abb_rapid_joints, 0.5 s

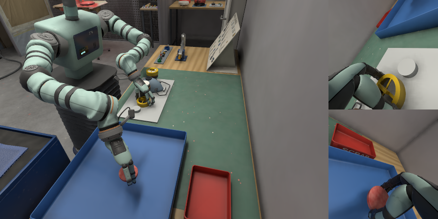R joints 76 67 -63 49 -135 70 -153, 664 -544 929, 0 0 -100, 76 -65 -1, 51, tips 12 10 105, 18 75 108, 3 72 105. L joints 85 9 -69 81 67 -99 105, 509 -143 874, 0 0 -100, -97 23 0, 75, tips 13 5 105, 18 -80 107, 4 -84 105. Torso joints 208. Base. Camera 895 -797 1410, -31 72 -62, 93 37 -3
T_ROB_R: MoveAbsJ [76.3,67.2,-63.1,49.3,-135.1,70.5,-152.8], vmax, fine, tool0;
T_ROB_R: g_MoveTo 51.2;
T_ROB_R: Set_thumb [12.4,9.8,104.6];
T_ROB_R: Set_index [17.5,75.0,107.8];
T_ROB_R: Set_middle [3.4,72.3,105.2];
T_ROB_L: MoveAbsJ [84.7,9.4,-69.1,81.4,66.8,-98.9,105.0], vmax, fine, tool0;
T_ROB_L: g_MoveTo 74.6;
T_ROB_L: Set_thumb [12.9,5.2,104.6];
T_ROB_L: Set_index [17.9,-80.2,106.8];
T_ROB_L: Set_middle [3.7,-83.8,105.0];
Set_torso [207.5];
Set_base [0.0,0.0,0.0];

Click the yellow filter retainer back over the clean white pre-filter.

T_ROB_R: g_MoveTo 36.6;
T_ROB_R: Set_thumb [12.6,19.0,104.1];
T_ROB_R: Set_index [17.6,76.2,106.7];
T_ROB_R: Set_middle [4.2,64.5,104.2];
T_ROB_L: MoveAbsJ [84.7,9.5,-69.0,81.5,66.8,-98.8,105.0], vmax, fine, tool0;
T_ROB_L: g_MoveTo 67.1;
T_ROB_L: Set_thumb [12.9,2.3,104.6];
T_ROB_L: Set_index [17.7,-84.7,105.3];
T_ROB_L: Set_middle [3.7,-76.2,105.0];
Set_base [0.1,-0.1,0.0];
